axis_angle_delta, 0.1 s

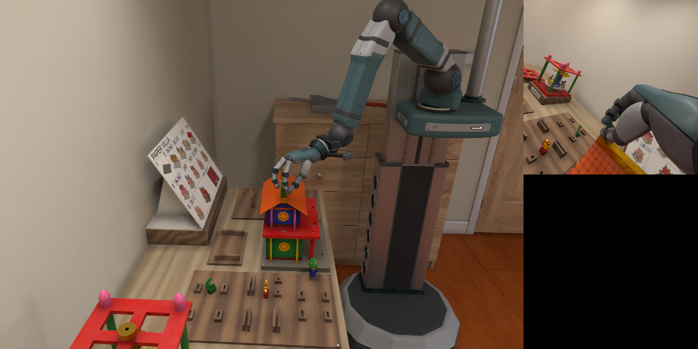R 431 -514 263, 42 -35 -84, 30 -81 50, 13, tips 12 33 124, 21 50 123, 4 71 126. Base. Camera 1395 -520 745, -91 -6 -42, -6 100 -1

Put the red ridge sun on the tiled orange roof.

position: 0.1 0.3 0.0; gripper: 1.3; thumb: 0.0 0.0 0.0; index: 0.0 0.0 0.0; middle: 0.0 0.0 0.0
base: 0.0 0.0 0.0
